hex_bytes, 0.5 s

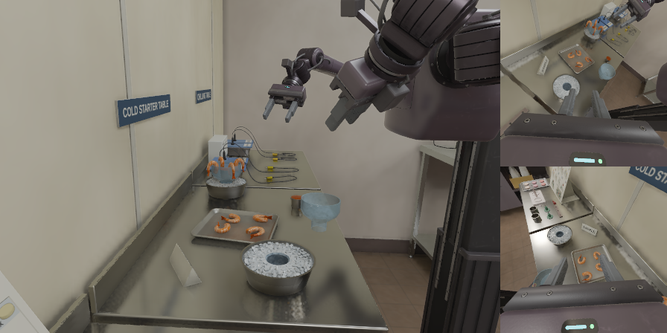R 83 101 1007, -38 63 -67, -90 -7 44, 62. L 151 56 535, -22 67 71, 84 -24 48, 30. Base. Camera 435, 0 25 97, 100 -2 0

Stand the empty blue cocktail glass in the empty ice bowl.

3F27478E273368F95C7068349DAD767316867F0B94800800800
